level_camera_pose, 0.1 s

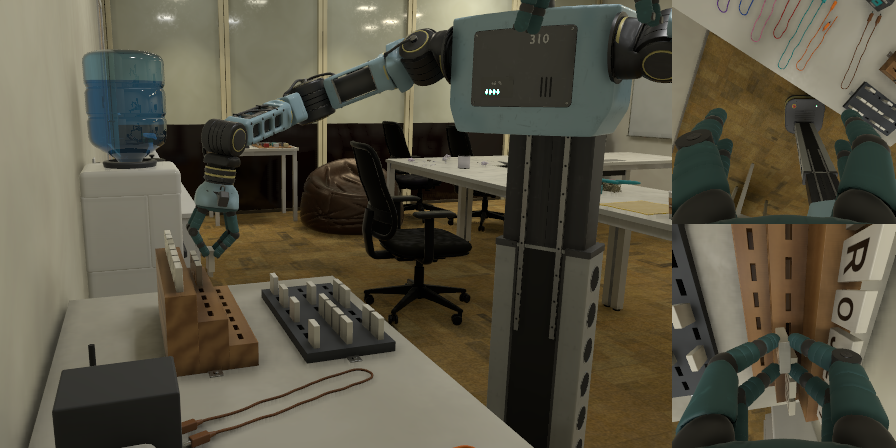R -247 289 1140, -15 99 -6, -93 -16 -32, 6, tips 19 -11 130, 19 11 130, -19 12 130, -19 -11 130. L 279 -93 698, 0 100 0, -77 0 64, 112, tips 19 66 131, 19 -66 131, -19 -66 131, -19 66 131. Base. Camera 468, 0 20 98, 100 -1 0
R438572535485599494407484468006t500500500i500500500m500500500r500500500 L570477424500600500423500564112t500500500i500500500m500500500r500500500 B500500500

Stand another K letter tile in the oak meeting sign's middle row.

R434578534484599495407483468000t500512494i500481490m500479489r500521489 L570477425500600500423500564112
